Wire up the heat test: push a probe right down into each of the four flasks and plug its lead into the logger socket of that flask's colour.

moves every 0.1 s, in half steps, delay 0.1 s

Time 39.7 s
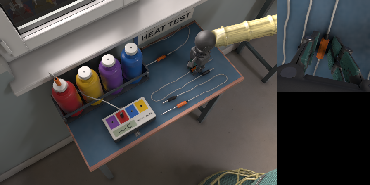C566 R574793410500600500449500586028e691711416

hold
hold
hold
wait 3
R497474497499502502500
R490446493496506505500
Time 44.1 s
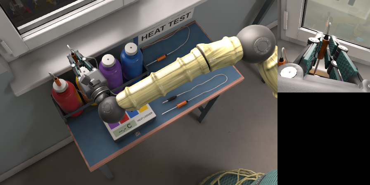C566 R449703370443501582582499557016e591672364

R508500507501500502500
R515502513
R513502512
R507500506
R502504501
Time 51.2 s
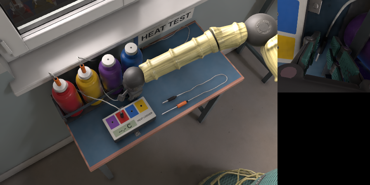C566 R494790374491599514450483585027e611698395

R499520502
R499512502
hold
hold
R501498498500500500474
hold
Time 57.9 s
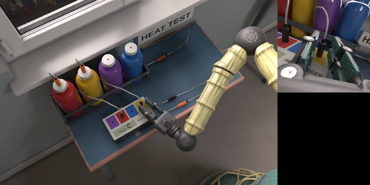C566 R513775353429506571571500571036e617727404

R550454500480534484506
R538460511483534487500e493490496
R527468516488530490500e486464490
R520472518490528493500e478412477
R522472519486532492504e475370464
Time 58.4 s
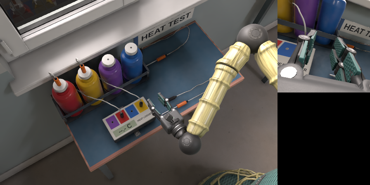C566 R523765356453524585587500548042e615717402

R527472520479540492500e481368459
R531478522474544490500e491402466
R530486517469544491500e500438479
R529490515468544495503e506456487
R526494512468544497500e510456488
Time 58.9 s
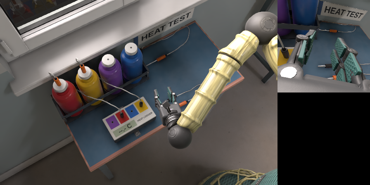C566 R531761361489548587599500512049e614693395

R526498510465542498500e515456490
R524502509464540502500e523456494
R525504507465540505500e528456496
R526506505465538506500e532458497
R524508505466538509500e538458499
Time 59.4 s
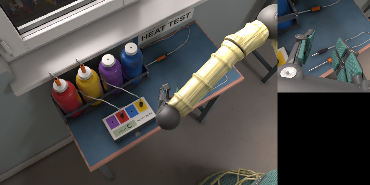C566 R538762363518573565597500474049e620681393

R522508504467538513500e542460500
R522510504466538515500e549464504
R522510504468538518500e555488518
R522512504472538519500
R523516507471538521500
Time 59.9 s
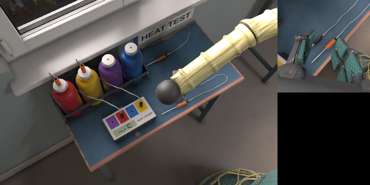C566 R544764364524592532581500441049e634676396

R524518505472538523500
R522520504476538524500
R518520503481534524500
R514520502486526519500e554504516
R512518501489520516500e535444481
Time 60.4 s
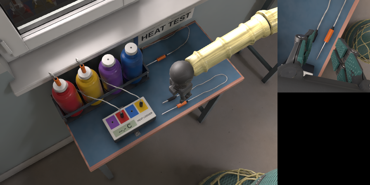C566 R550770366509599507557500418049e652683406

R508516500490518514500e522400452
R507514498492516512500e509396442
R508512502495512509500e502422451
Re501460473
hold
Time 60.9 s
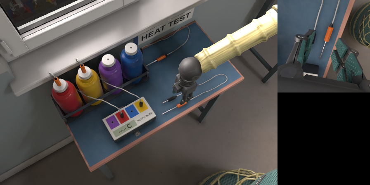C566 R552774366500600500546500411049e655662394

R500498500500500500500
hold
hold
R507520496500500500482e494498498
R515542492e484488489
R519560491e471478477
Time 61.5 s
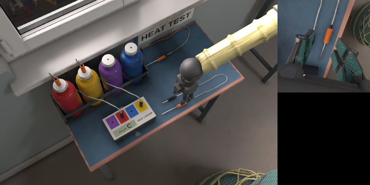C566 R553778365500600499546499411033e654661393

R517566490502500501500e460476472
R512556493e463484477
R505540497e470490483
R504530499e474496488
R502522499e481498492
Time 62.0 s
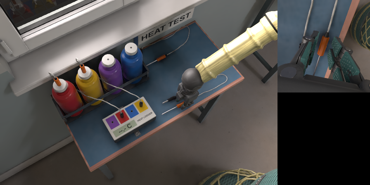C566 R556792364500600500545500411031e645657388

hold
R500502500
R500500500500500500469
hold
hold
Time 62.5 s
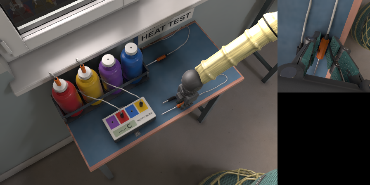C566 R556794364500600500546500411016e644657387

hold
hold
hold
R498474501501496496500e490468470
R491446502504492493500e481438438
R479420502508484488500e476436433
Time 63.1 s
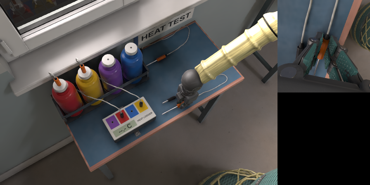C566 R556790365502600501547500412016e642650381

R467408507511476482500
R459408511514470479500
R455418510514466479500
R451422511516464480500
R452426513520464483500
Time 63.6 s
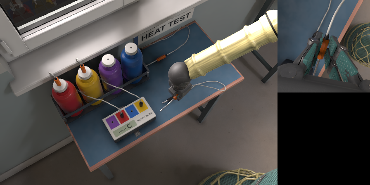C566 R546767367516598515569499427016e634641368

R453432511519464485500
R453436511521464485500
R451436511523464486500
R452436509522464488500
R452438507524466490500e478488462
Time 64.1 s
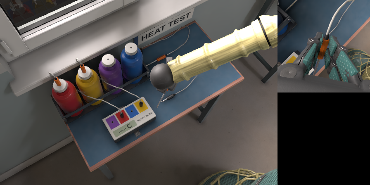C566 R533748370521590539589499455016e624636355

R453438505526466491500e480492469
R451438503528466491500e481486459
R450438500529468494500
R451438496530468496500
R450440494530468498500
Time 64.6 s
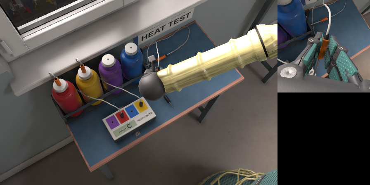C566 R519731371511575565599499485016e619632343

R450440492532470499500
R450440487533470501500
R449440483532472503500
R449442481532472503500
R448444485534472506500
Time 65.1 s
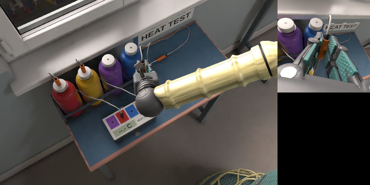C566 R505714368489552585599499513016e616627327

R446448486535474508500
R443454494535474510500
R440462507532472511500e483508493
R433474529533472514500e478522531
R429486552532474513500
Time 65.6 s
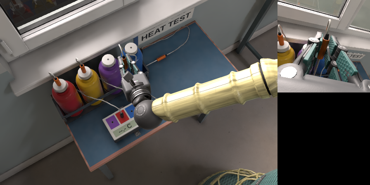C566 R489701367464522591593499537016e612628322

R431504565526478512500
R441514566519482512500
R460518559512488508500
R478516546507494504500
R491508522
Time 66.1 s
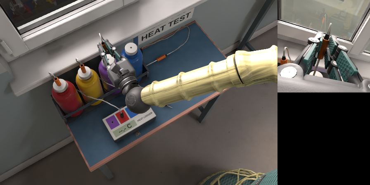C566 R473703383449501586586499551016e603636330

hold
hold
hold
hold
hold
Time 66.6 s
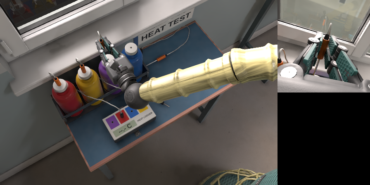C566 R473704384448500586586499552016e602637330

hold
R507500506
R511502512
R511502512
R507502506
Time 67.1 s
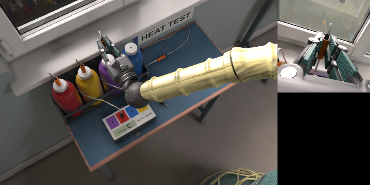C566 R474704386448500586586499552016e604637332

R501506502
R499510502e495502496
R498514506
R498518506
R499522502
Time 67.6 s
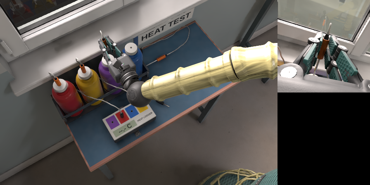C566 R474707387448500586586499552016e602638332

R501526498
R500536500
R500544500
R500552500499500502500e476522505
R498558499e474524505
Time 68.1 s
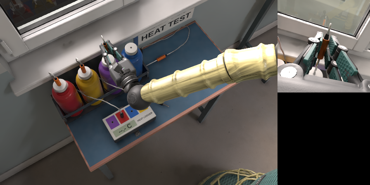C566 R475715387449500586586499551017e598642334

R498564499e475526507
R498566501e480526511
R498558501
R498546501
R498540501
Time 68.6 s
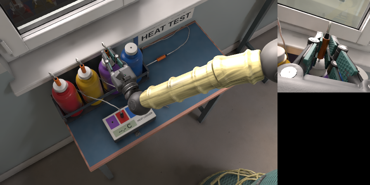C566 R475726387448498586586500552016e593647335

R498534501
R498524501
hold
hold
R498516501
R498508501495500496513
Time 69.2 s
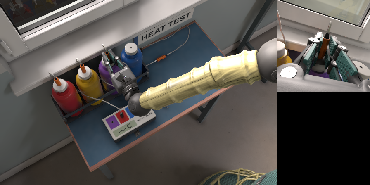C566 R475728387448498586586500552016e592648335

R498506501
hold
hold
R503498497
R511496482491498495500
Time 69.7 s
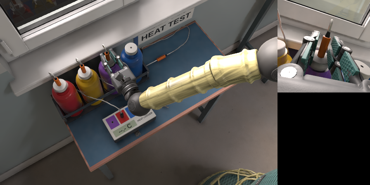C566 R475729387448501586586500552029e593647336

R527494466482498489505e537464494
R540500462473500484500
R544514465465498477508
R542526477457498475500
R544532486456498473505
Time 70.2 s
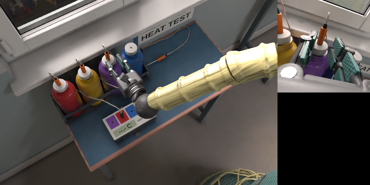C566 R484731379449528582585499553039e607638340

R543536489456496473500
R542542491456494473503
R546546491458492473500
R551548483458492473500
R555548474456490473500
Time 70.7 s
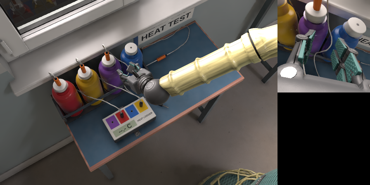C566 R496742375459568560582500557047e622639357

R559550469458486471503
R564554465460484472500
R569558457458482471500
R571560456460480472500
R569566462461480470500
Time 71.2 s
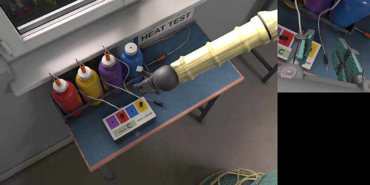C566 R514756365474594524573503568050e635652379

R559568477465482471500
R545568490470484475500
R527558506478488481500
R510540515487494488500
R503520511494498492500
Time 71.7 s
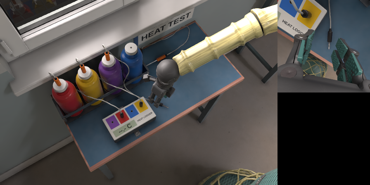C566 R526772362494600496564507577050e636669393

hold
R500500500
hold
R500502500500500500480
R498500499
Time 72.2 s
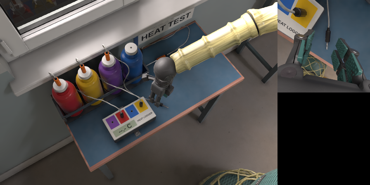C566 R526774363496600494564507577050e636670393

hold
hold
R500504500500498500500
R500520506500494500500
R498540514500490500500
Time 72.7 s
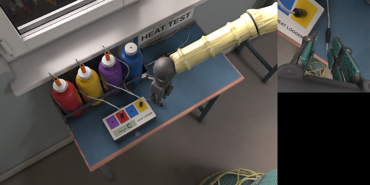C566 R525774363496600494563507578030e635671394

R495560517500488500500
R494568513500488500500
R496558507502492501500
R497540503501496502500
R500528500
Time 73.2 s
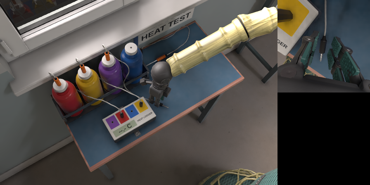C566 R524790367497600494555507583030e631679397

R500522500500500500500
hold
hold
R500500500500500500470
R500500500
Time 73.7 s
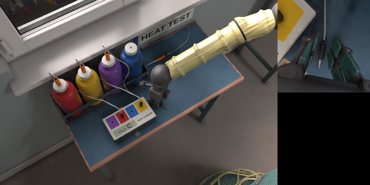C566 R524793367496600494555507583030e630681397

hold
hold
hold
hold
hold
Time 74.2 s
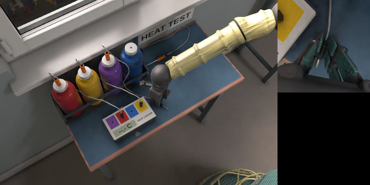C566 R524794367497600494555507583015e630681397

hold
R499476498501500504500
R497450495505500510500
R496426491510500522500
R494418486513500533500
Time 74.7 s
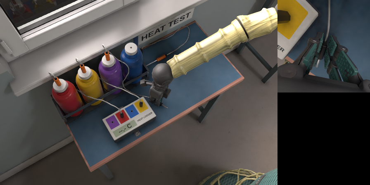C566 R524786366491600497554508584015e635674396

R492424485515500542500
R492436483516500544500
R491448481516498544500
R490456478517498542500
R488462478517498540500
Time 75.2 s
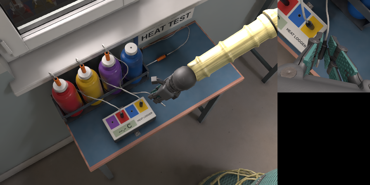C566 R522769362453587511549516586015e648658390

R486468477519496537500e517510513
R480472475521498535500e509550540
R472474473524500538500
R461478464526502539500
R449484454531506538500
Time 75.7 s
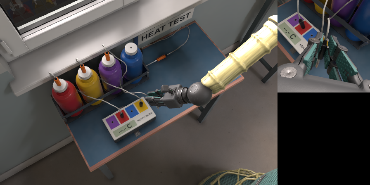C566 R516760354426562524542515590015e647667396

R438494449531512536500
R427504443532516534500
R418512439532518532500
R413518441531522530500e329546423
R413522450528524527500e338548411
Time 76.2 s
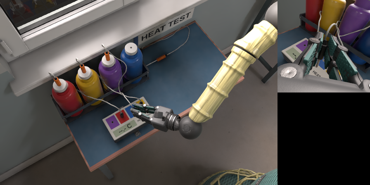C566 R497760339416527547549504587015e609680385

R413524464524522526500e362556416
R418526482520518523500
R440522499516514515500
R462516508510508509500
R483506508
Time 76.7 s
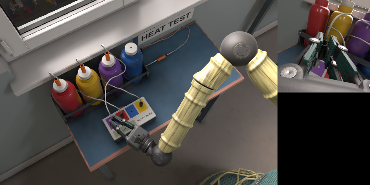C566 R477766333422501562562500578015e584692369

hold
R499500502
hold
hold
hold
R504500507500502500500
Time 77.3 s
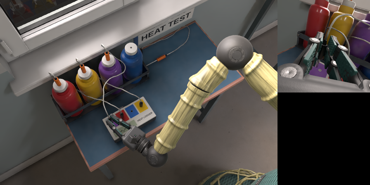C566 R476767334422500563563500578015e584693369

R507502512
R507504512
R504502509
R501506504
R499510502
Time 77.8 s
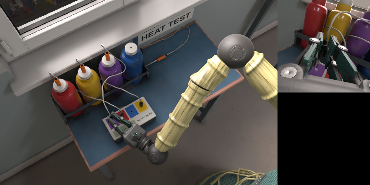C566 R477768337423500563563500577015e585693371

R499514502
R497518503
R499522502
R502526499
R500530500e488514492
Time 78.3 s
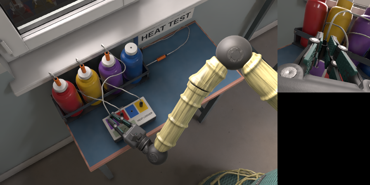C566 R477772337423500563563500577015e583697371

R501528498
R500536500
R500538500
R498546499497500495500
R498550501
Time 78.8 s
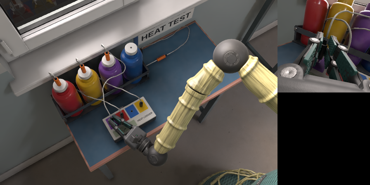C566 R477776337423496564564500577015e581700369

R498544501496500493500
hold
hold
R498514501
R498500501
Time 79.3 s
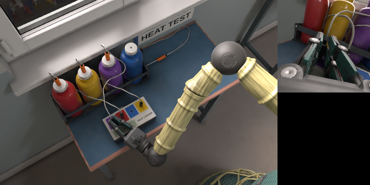C566 R477778337423496564564500577015e580701369

R499498502
hold
R500498500
hold
R500498500499500498514
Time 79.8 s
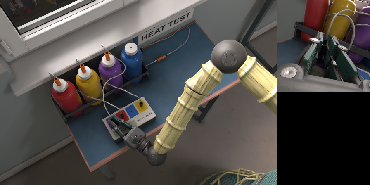C566 R477778337423499564564500577015e581700370

hold
R503500497
R520496483495500494500
R540484470491502489504e515474504
R567466471484506483500e534458518
